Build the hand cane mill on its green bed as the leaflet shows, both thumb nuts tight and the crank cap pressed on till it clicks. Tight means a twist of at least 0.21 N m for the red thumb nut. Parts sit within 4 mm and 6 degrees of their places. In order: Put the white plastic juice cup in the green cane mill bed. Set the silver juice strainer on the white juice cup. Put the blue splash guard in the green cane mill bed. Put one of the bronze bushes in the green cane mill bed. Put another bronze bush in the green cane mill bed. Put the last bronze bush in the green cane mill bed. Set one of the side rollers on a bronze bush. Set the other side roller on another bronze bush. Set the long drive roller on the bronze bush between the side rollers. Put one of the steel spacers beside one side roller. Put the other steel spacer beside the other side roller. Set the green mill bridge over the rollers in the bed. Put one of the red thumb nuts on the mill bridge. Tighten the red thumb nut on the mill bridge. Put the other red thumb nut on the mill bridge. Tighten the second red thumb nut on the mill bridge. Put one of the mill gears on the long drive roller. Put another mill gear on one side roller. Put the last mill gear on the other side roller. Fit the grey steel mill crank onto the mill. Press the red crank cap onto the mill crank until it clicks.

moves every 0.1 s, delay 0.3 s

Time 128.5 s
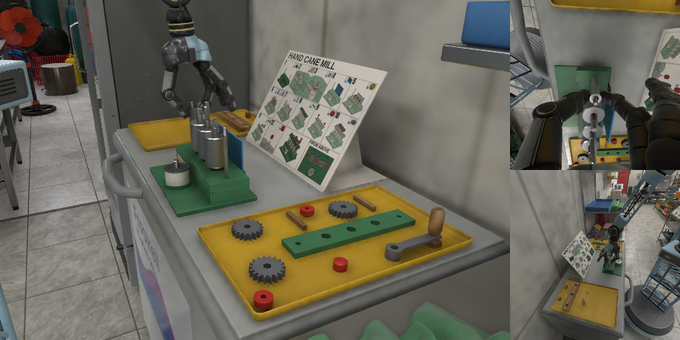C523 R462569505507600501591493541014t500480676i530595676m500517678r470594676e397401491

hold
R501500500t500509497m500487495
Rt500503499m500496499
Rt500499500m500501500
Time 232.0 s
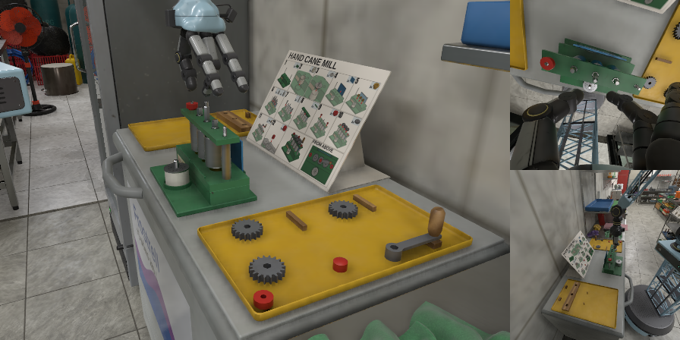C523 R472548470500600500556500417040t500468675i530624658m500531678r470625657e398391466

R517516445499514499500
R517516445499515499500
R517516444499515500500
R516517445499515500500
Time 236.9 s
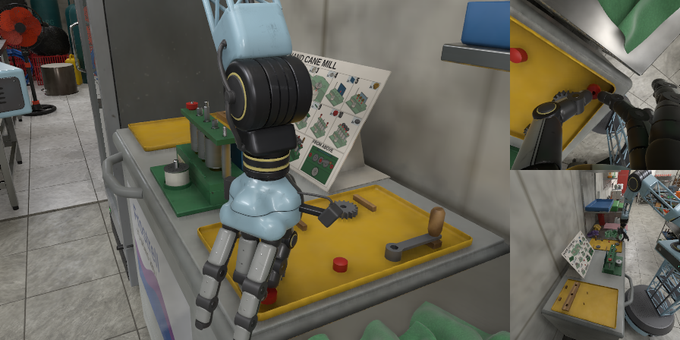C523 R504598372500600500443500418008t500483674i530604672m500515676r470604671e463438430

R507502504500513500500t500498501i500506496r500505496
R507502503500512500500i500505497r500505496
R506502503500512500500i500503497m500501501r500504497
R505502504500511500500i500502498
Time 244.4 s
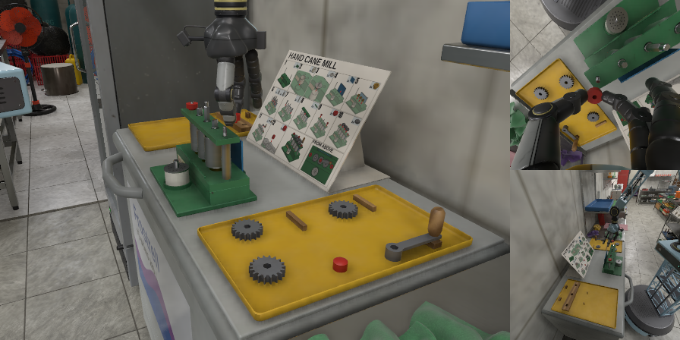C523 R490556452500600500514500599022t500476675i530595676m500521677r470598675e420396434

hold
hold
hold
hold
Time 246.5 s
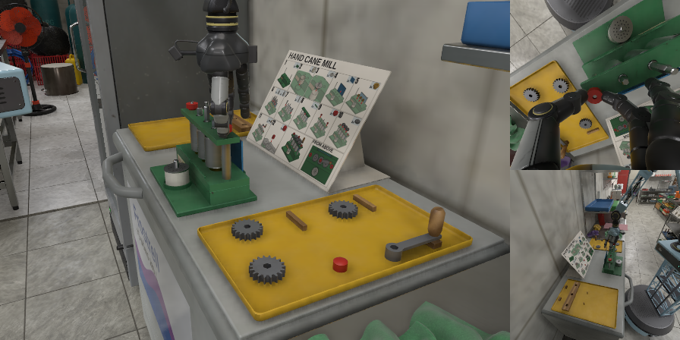C523 R486562453500600500512500599021t500476675i530594676m500521677r470595676e422398436

R501501501499552500500
R501500501499552500500
R501500501499552500500
R501501501500552500500
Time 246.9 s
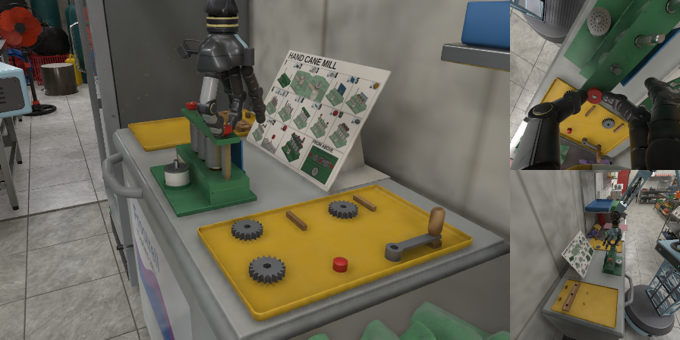C523 R486562453500600500566500575021t500476675i530594677m500520677r470595677e422398443

R502500501500552500500
R502500501499552500500
R502501501499552500500
R502500501499552500500
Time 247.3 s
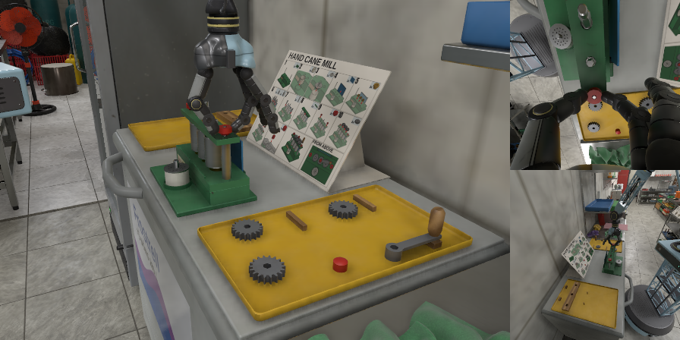C523 R486562453499600500600501508021t500475675i530594677m500520677r470595677e421398452

R502500500500553499500
R502500500500553499500t500519492m500475489
R502500500500552500500
R503501500499552500500
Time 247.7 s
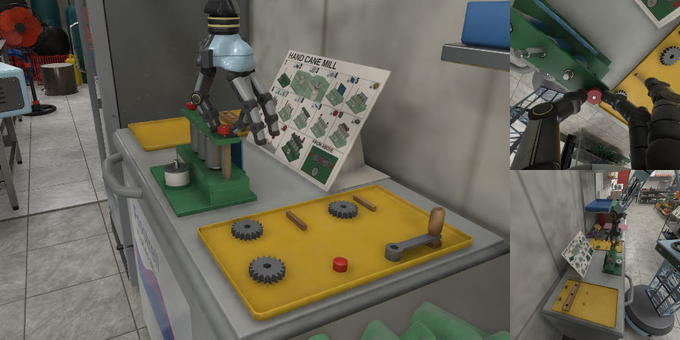C523 R486562452499600500577501437021t500475676i530594677m500520677r470595677e420399461

R503500500499552500500
R502500500499552500500
R502500500499552500500
R502500499499553499500
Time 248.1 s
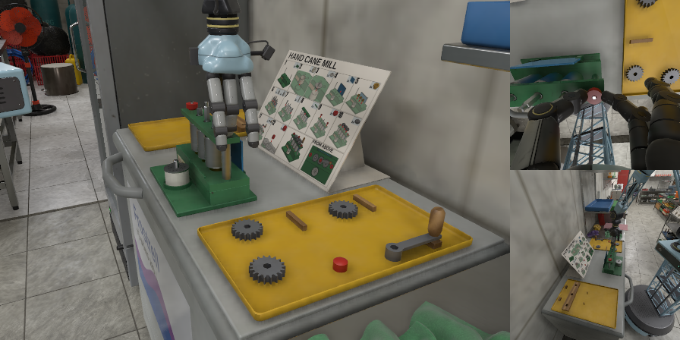C523 R486562452500600501511501401021t500476675i530594677m500520677r470595677e418401470

R502500499500552499500
R502500499500550500500
R502500499500542500500
R502500499499531500500
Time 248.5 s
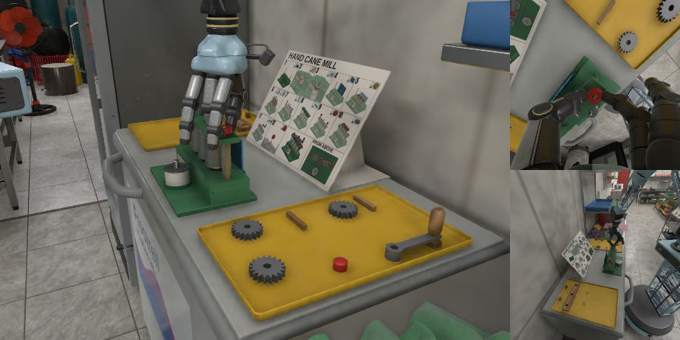C523 R486562452500600500438500421021t500476675i530594677m500521677r470595677e417405481

R502500499500516500500t500516494m500472489
R502500499500505500500
hold
hold
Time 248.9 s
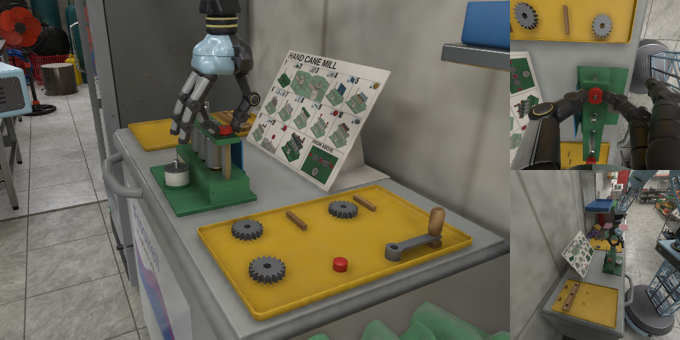C523 R486562452500600500407500463021t500477675i530594677m500522677r470595677e416408488

Rt500512496m500478492
Rt500504499m500492498
Rt500499500m500500501
R501500499500500499500m500501500
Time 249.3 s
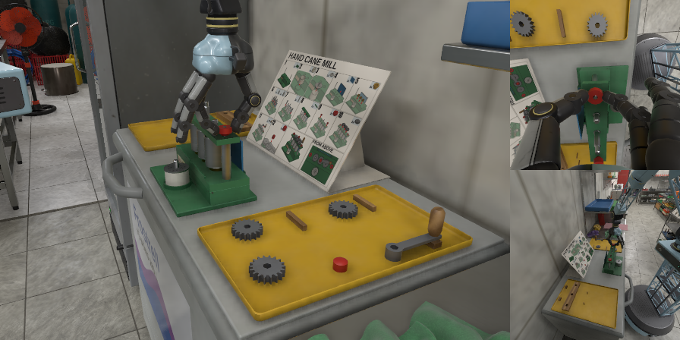C523 R486562452500600500406500467022t500477675i530594677m500522678r470595677e417409489

Rt500499500
R500500499500497500500t500499500m500499499
R500500500500487500500t500497500m500501499
R499499501500476500500t500493500i500510495m500505499r500510495
R499498500500463500500i500519490m500506500r500517491
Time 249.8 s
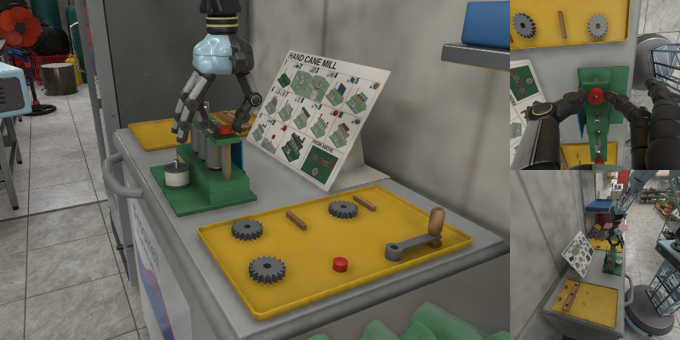C523 R486562452501600500406501466026t500475675i530594677m500525678r470595677e416408489

R499499500500453500500i500523486r500521487
R500499500501449500500t500498501m500502501r500518487
R500499500501449500500t500499501i500510492
R501499500501448500500i500507494m500499500r500508494
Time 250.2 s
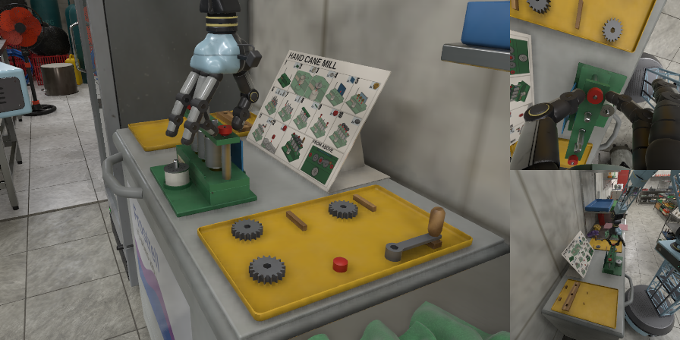C523 R486562452500600500427500432037t500470675i530608670m500530678r470608670e416406484

R501500500500447500500
R501500499500448500500i500503497r500502498
R500500500500448500500r500501499
R500499500501447500500r500503497
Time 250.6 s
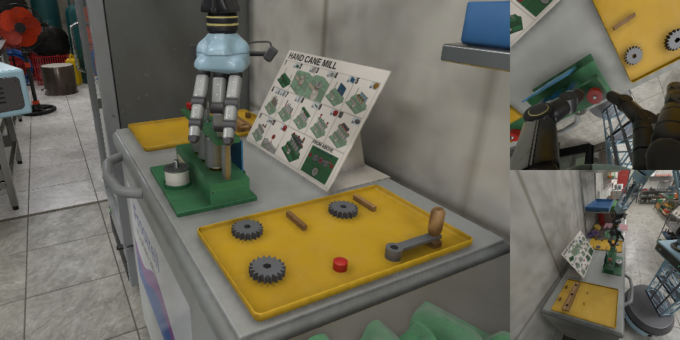C523 R486562452500600500505500400039t500468676i530623659m500530678r470624658e418401470

R500500500501447500500
R501500500501448500500
R500500501500448500500
R500499501500447500500
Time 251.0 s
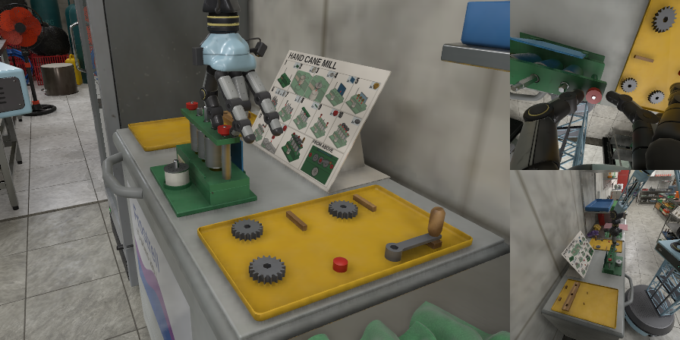C523 R486562452500600500574500433039t500468676i530624657m500530678r470622659e419399460

R499500500500447501500
R500500500501447501500
R500500500501448500500
R500500500501448500500
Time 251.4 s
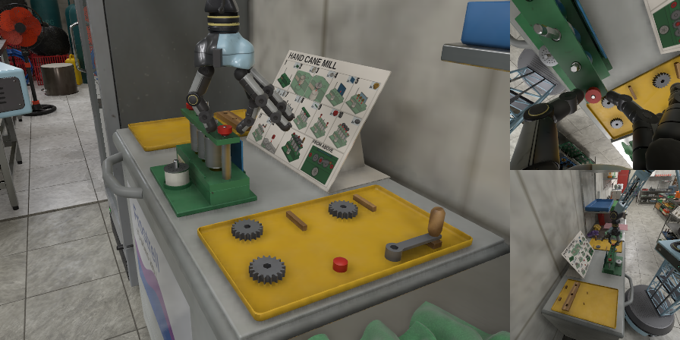C523 R486562452500600499600500505039t500468676i530624657m500530678r470622659e420398452

R499500500500447500500
R500501501500448500500
R500501500501450500500
R499501500501459500500
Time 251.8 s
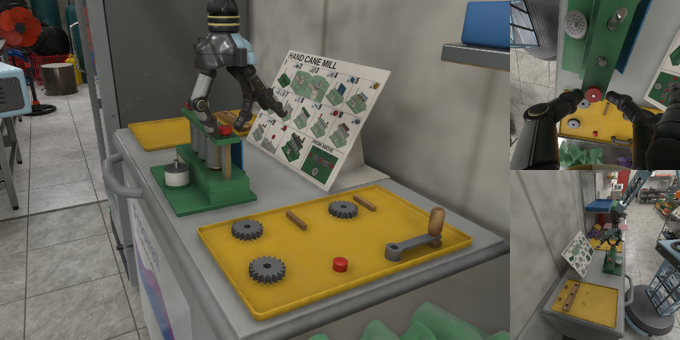C523 R486562453500600499568501574039t500468676i530624657m500530678r470622659e421398443

R499501500500470500500
R500501501500484500500
hold
hold
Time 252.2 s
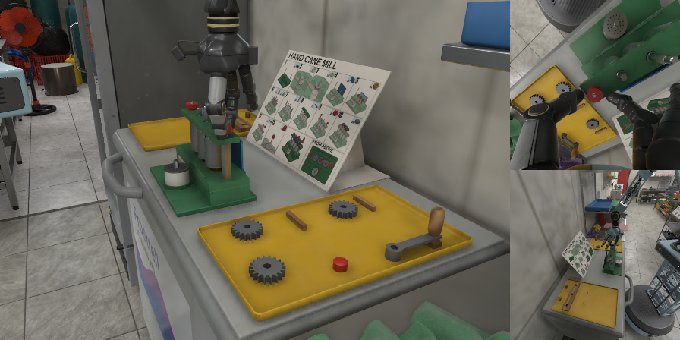C523 R486562453500600499513501599039t500468676i530624657m500530678r470622659e423398437

hold
R500500500500500500500t500502500m500499500r500503497
Rt500505500m500495500
Rt500508500m500492500
R499499500500502500500t500510500m500490500r500503497
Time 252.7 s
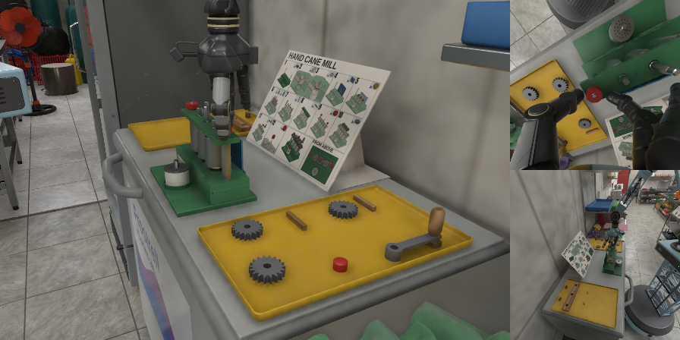C523 R486562453500600500508500600038t500468676i530624657m500530678r470622659e423398436

R499500500500513500500t500501500
R500500500500526500500t500505498i500498502m500494497r500502498
R500500501500539500500t500512495i500494505m500483492r500499501
R500500500500548500500t500519492i500493506m500475488r500495504
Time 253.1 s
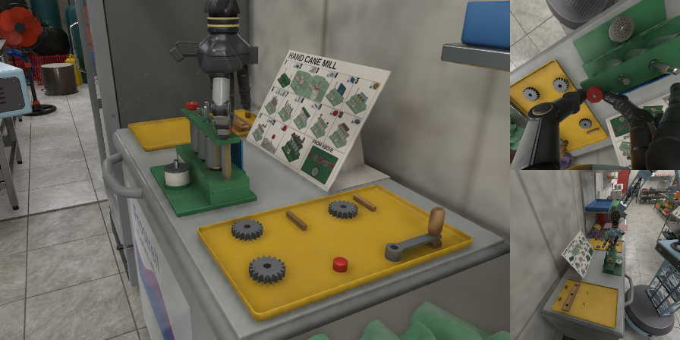C523 R486562452500600500515500599026t500474677i530624657m500523679r470621660e423398437

R500500501500552500500i500492506r500493505
R500499501500553500500t500520492i500492506m500474489r500492506
R500499502499553500500t500520493i500492506r500492505
R500499502499552500500i500492505r500492505
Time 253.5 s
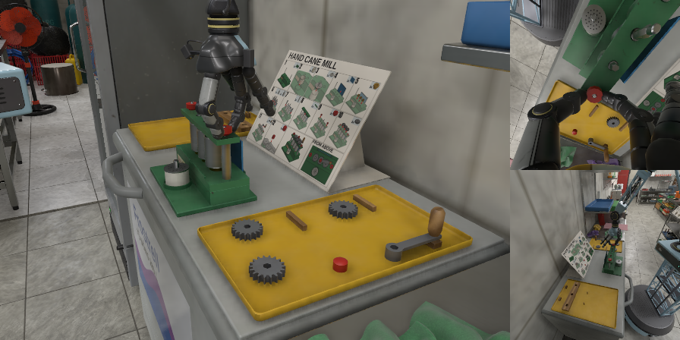C523 R486563452500600500572500569023t500475675i530617663m500521677r470616665e422398443

R501499502500552500500i500492505r500492505
R501499502500552500500i500492505r500492505
R501499502499553500500i500492505
R502499502499553500500i500492504m500475490
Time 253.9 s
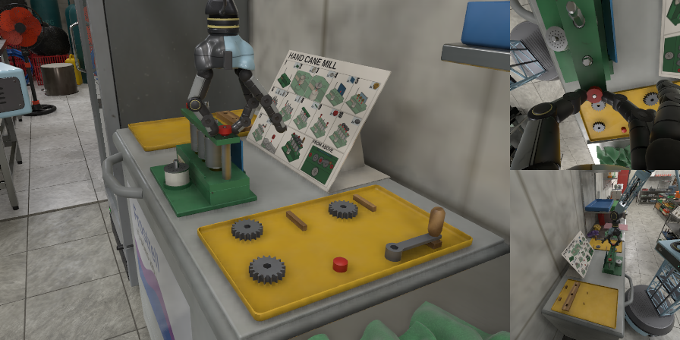C523 R486563452499600500600501509023t500474676i530608669m500520677r470607670e421398450

R502499502499553499500
R503499501500552499500i500496502
R503499501500552499500i500497501
R503499501499553500500
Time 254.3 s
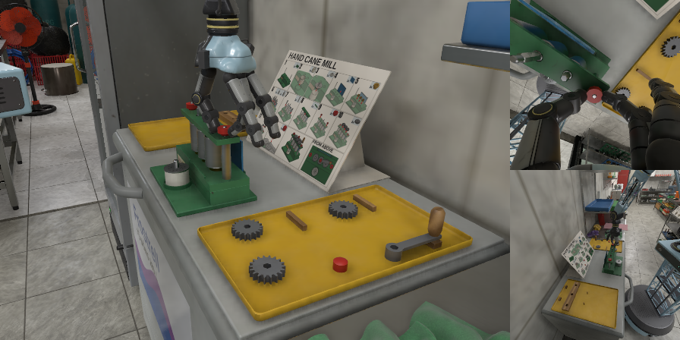C523 R485563452499600500571501429023t500475676i530598675m500520677r470600675e420399461

R503499501499553500500
R503499500499553499500
R503499499499553499500
R503499499500553500500
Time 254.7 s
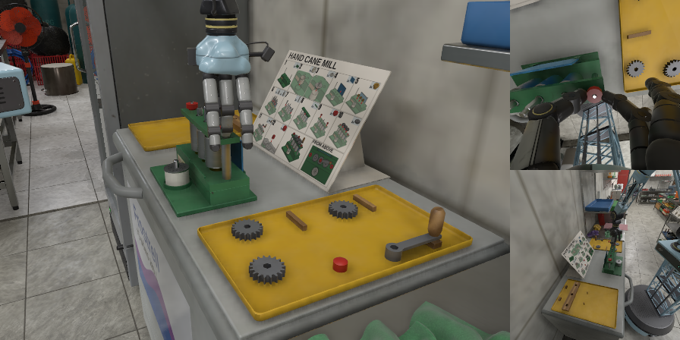C523 R485563452499600500501500400023t500475676i530595676m500521677r470600675e418402471

R503499499500552500500
R503499498499550499500
R503499498499542499500
R502499498499531500500
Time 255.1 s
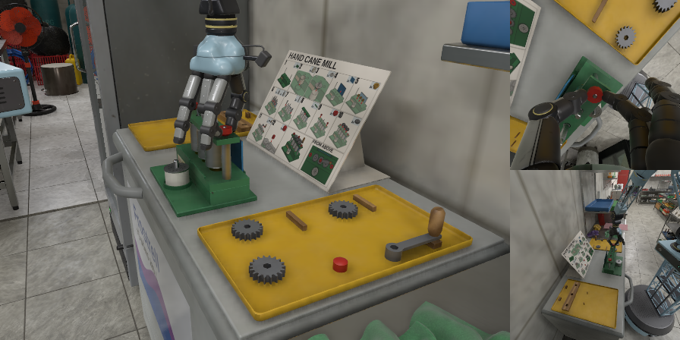C523 R485563453500600501431500427023t500475676i530595676m500521678r470600675e417405482

R502499497500517500500m500473488
hold
hold
Rt500514495m500479492
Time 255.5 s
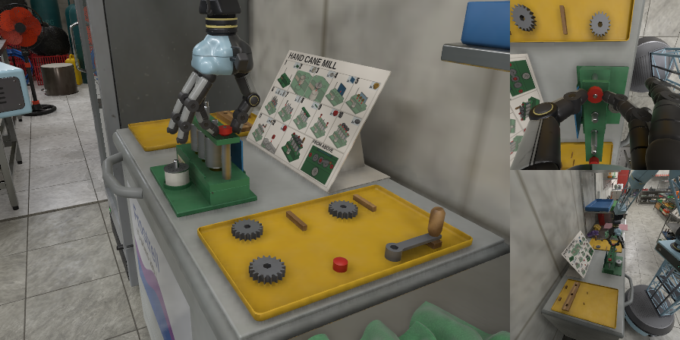C523 R485563453500600500406500466023t500476676i530595676m500522678r470600675e416409490

Rt500505499m500492498
Rt500499500m500500501
R501499498500501500500m500500499
Rt500499499m500500499
R500500499500498500500m500500499
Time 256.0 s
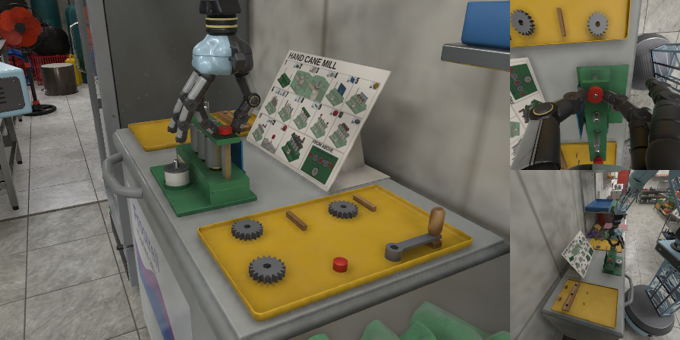C523 R486562453500600500406500467025t500475676i530595676m500523679r470600675e416409490

R500499499500487500500t500497500m500502500
R500498499500475500500t500494500i500510495m500506500r500508495
R500498500500462500500t500494500i500517491m500506500r500514491
R500499500500453500500t500496500i500517490m500504500r500515490
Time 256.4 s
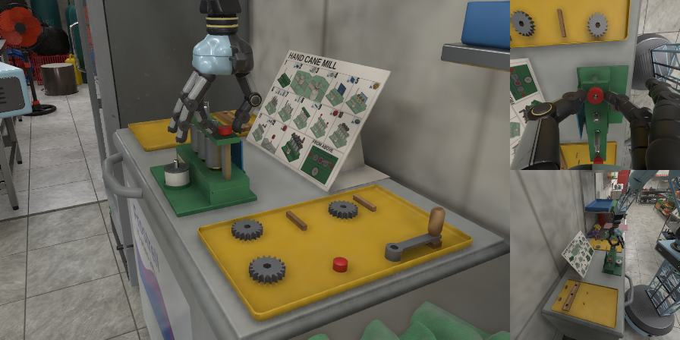C523 R486562452500600500408500461029t500473676i530595676m500525678r470600675e416408489

R500499500500449500500i500516489m500501500r500514490
R501499499501449500500i500513491r500511491
R501499500501449500500i500509493r500508493
R500500500501448500500i500505496
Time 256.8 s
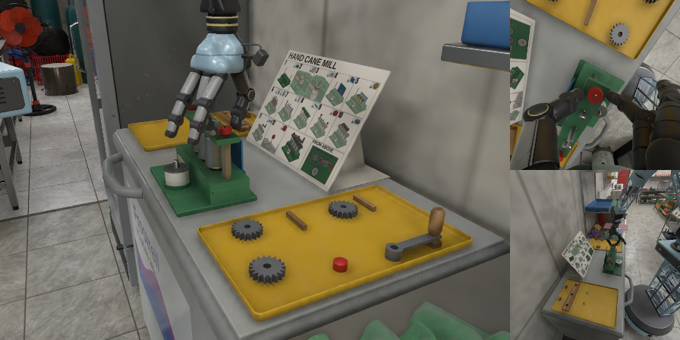C523 R486562452500600500441500419039t500468676i530611667m500531678r470614666e417405482

R500500500501447500500i500502498
R500500499501447500500i500505496
R501499499501448500500
R501499500500448500500i500502498
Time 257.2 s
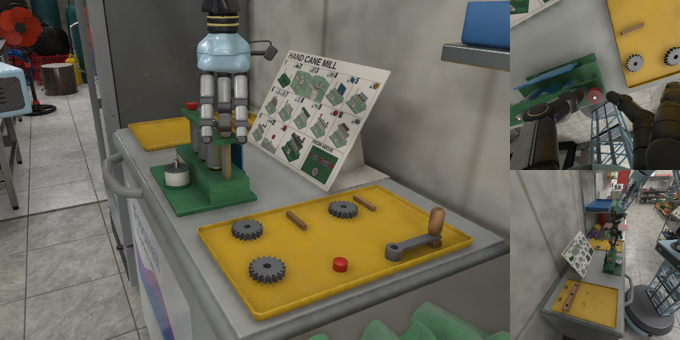C523 R486562452500600500514500401039t500468676i530621660m500531678r470624658e418401471

R500500501500447500500
R500500501501447500500
R500500500501448500500
R500500500501448500500
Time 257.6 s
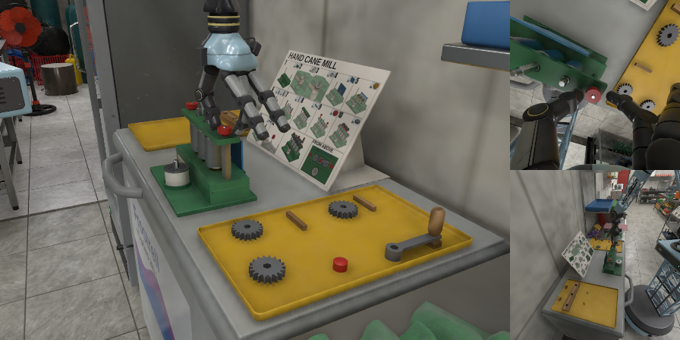C523 R486562452500600500580500440039t500468676i530625657m500531678r470624657e419399461

R499500501501447500500
R500500500500447500500
R500500500500448500500
R500500500501448500500
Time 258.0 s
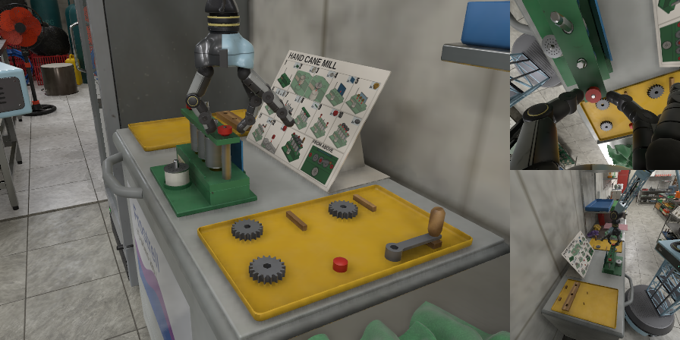C523 R486562453500600500597500524039t500468676i530625657m500531678r470624657e420398450

R500501500501448500500
R499501500500450500500
R499501501500459500500
R500501500500470500500
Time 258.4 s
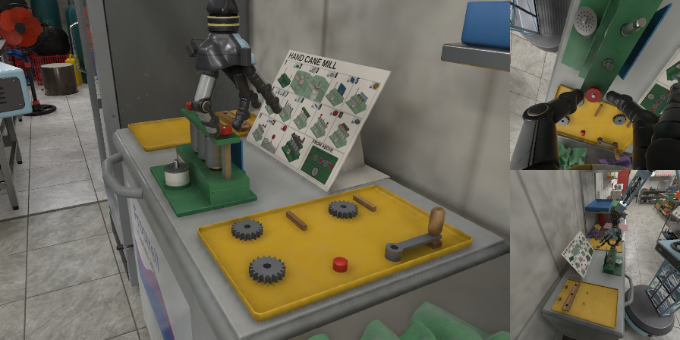C523 R486562453500600500553500585039t500468676i530625657m500531678r470624657e422398441

R500501499500484500500
hold
hold
hold
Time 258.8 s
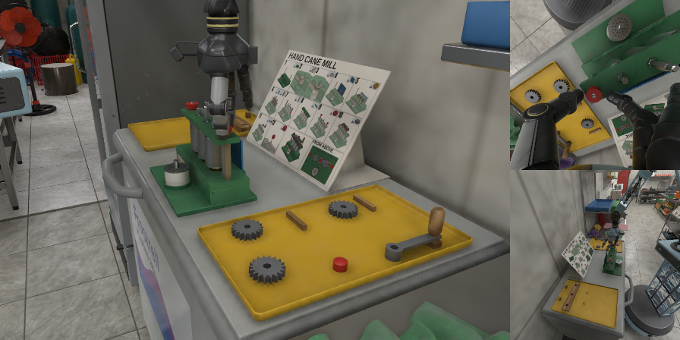C523 R486562452500600499509501600039t500468676i530625657m500531678r470624657e423398436

R500499500500500501500t500501500m500498500
Rt500504500m500495500
Rt500508500m500492500
R500500500500502500500t500510500m500490500
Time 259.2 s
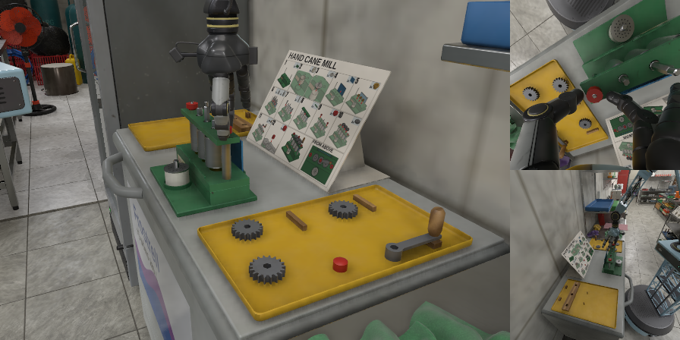C523 R486562453500600499508501600039t500468676i530625657m500530678r470624657e423398436

R500500500500513500500t500511500m500489500
R500500500500526500500t500503498i500498501m500493497r500499501
R500501500500539500500t500510495i500494505m500483492r500494505
R500501500500548500500t500517492i500493506m500473486r500493506
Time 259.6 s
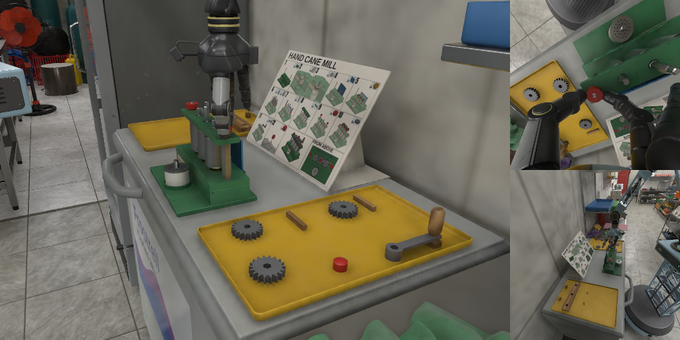C523 R486562453499600500516501599025t500475676i530625657m500523679r470624657e423398437

R500500500500551500500i500492506m500474488r500492506
R500499500499552499500t500519493i500492506m500474489r500492506
R500499500499552500500i500492506r500492506
R500499501500552500500i500492505r500492505
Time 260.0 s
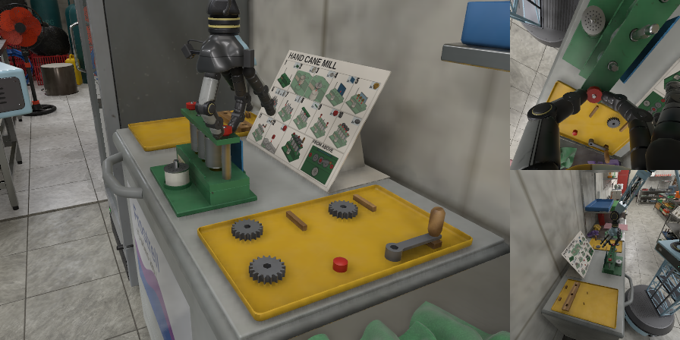C523 R486563452499600500572500569022t500475675i530617663m500520677r470618663e422398444

R501499501500552500500i500492505r500492505
R501499501499552500500i500492505r500492505
R501499502499552500500i500492505r500492505
R501499501499552499500i500492504r500492504
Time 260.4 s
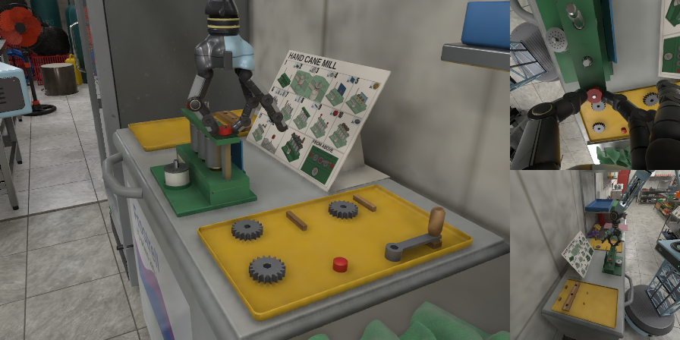C523 R486563452499600501600501499022t500475675i530607670m500520677r470607670e421398452

R501499501499553499500
R502499501500553500500i500496501r500495502
R502499501500552500500i500497501
R502499500499552500500
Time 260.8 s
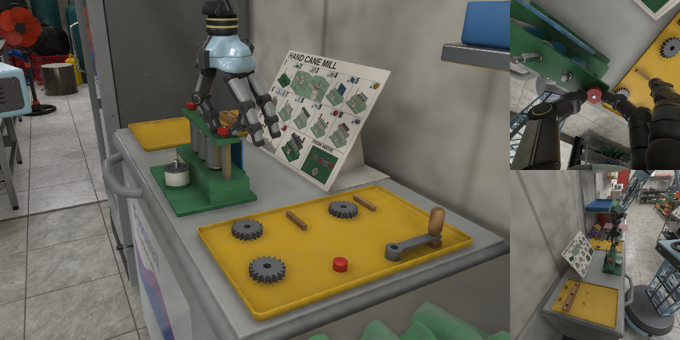C523 R486563452500600500571500429022t500475675i530598675m500520677r470598675e419399462

R502499500499552500500
R502499500499552500500
R502499500499553499500
R502499500499553499500
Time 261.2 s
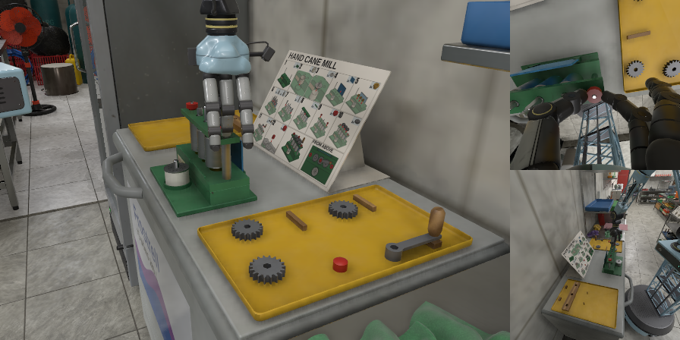C523 R485563452500600500501500400022t500476675i530595676m500521677r470596676e418402472

R502499499500552500500
R502499499500550500500
R502499499499541500500
R502499499499531500500
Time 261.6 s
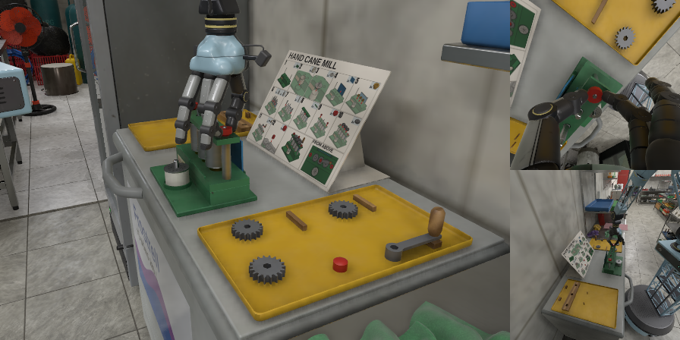C523 R485563453500600500431500428022t500476675i530595676m500521678r470596676e417406483

R502499499500517500500
hold
Rt500517494m500472488r500499501
hold
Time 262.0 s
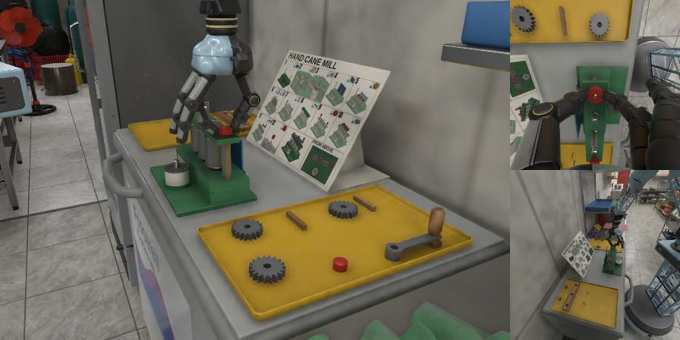C523 R485563453500600500406500467022t500476675i530595676m500522678r470596676e416409491

Rt500513495m500478491r500499500
Rt500504499m500492498r500500499
Rt500499500m500500501r500501499
Rm500500499
Rm500500499
Rt500499500m500500499
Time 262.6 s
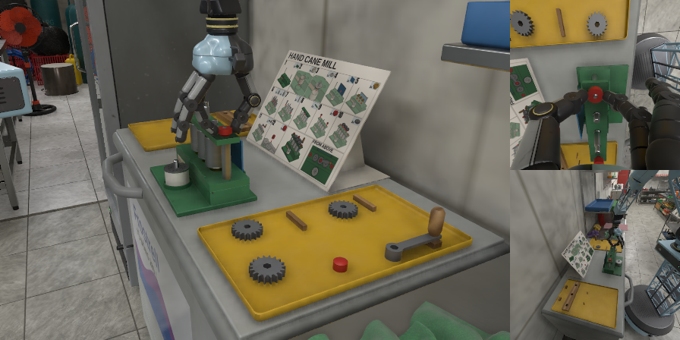C523 R486562453500600500405500468024t500476675i530595676m500523679r470595676e416409491

R500500499500498500500t500497500m500501500
R500499499500488500500t500493500i500510495m500506500r500510495
R500498499500476500500i500517491r500516491
R500498499500463500500i500517490m500504500r500517490
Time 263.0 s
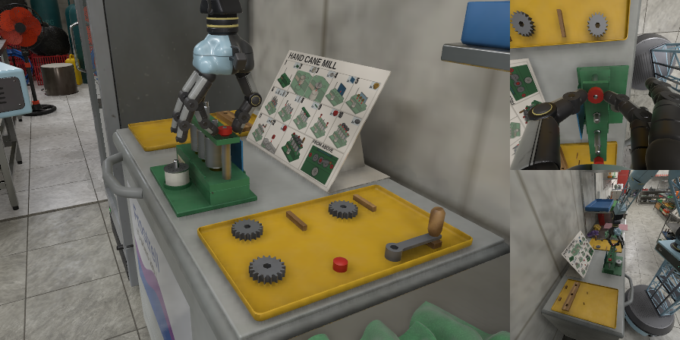C523 R486562452500600500406500467028t500474675i530595676m500525678r470595676e416409490

R499499500500453500500i500516489m500501500r500515490
R500499500500449500500i500513490r500511492
R500499500501449500500i500510493r500509493
R500500500501449500500i500506495r500507495
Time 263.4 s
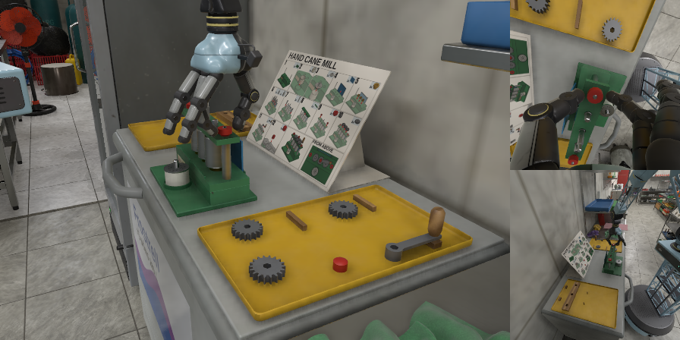C523 R486562452500600500427500432039t500468675i530612667m500530678r470612667e416407485

R501500499501448500500
R501499500501447500500
R500499500501447500500
R500500500500447500500
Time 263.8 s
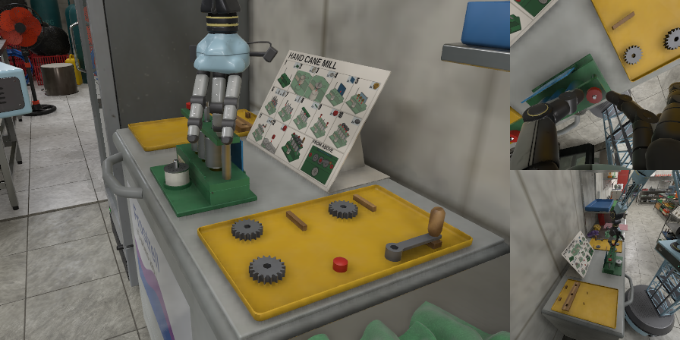C523 R486562452500600500504500400039t500468675i530624658m500530678r470625657e418401471

R500500500500447500500
R500500501501448500500
R500499500501448500500
R500499500501447500500
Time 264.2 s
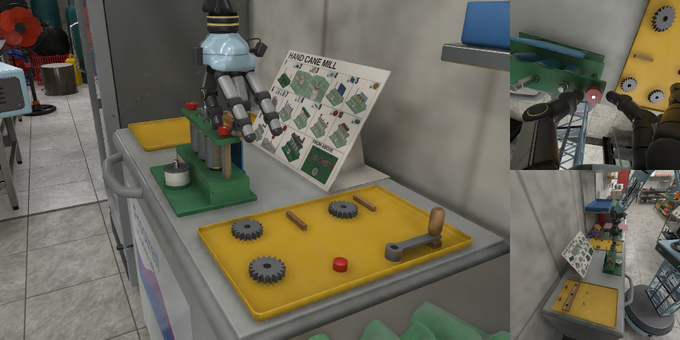C523 R486562452500600500574500433039t500468675i530624657m500530678r470624657e419399462

R500500501501447500500
R500500500501448500500
R500500500500448500500
R500500500500447500500
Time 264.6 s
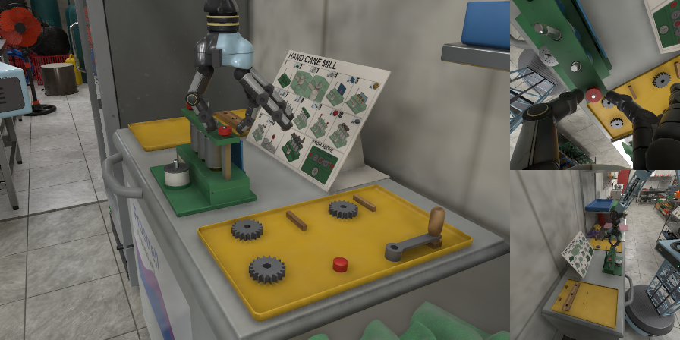C523 R486562453500600500600500504039t500468675i530624657m500530678r470624657e420398452

R500501501500447500500
R500501500501448500500
R499501500501451501500
R499501500500459501500
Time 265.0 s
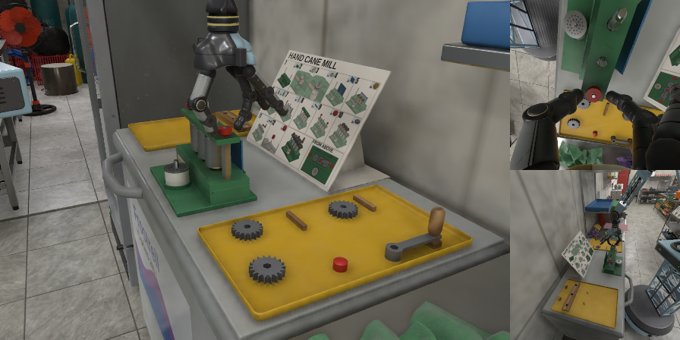C523 R486562453500600500568500574039t500468675i530624657m500530678r470624657e421397444

R500501500500470500500
R500500500500484500500
hold
hold
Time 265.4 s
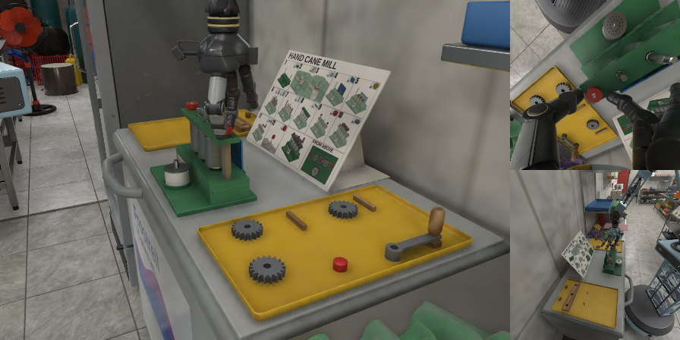C523 R486562453500600500513500599039t500468675i530624657m500530678r470624657e423398437

hold
R500500500500500500500t500502501m500496500
Rt500506501m500493500
Rt500509500m500490500
R500500501501502500500t500511500m500489500
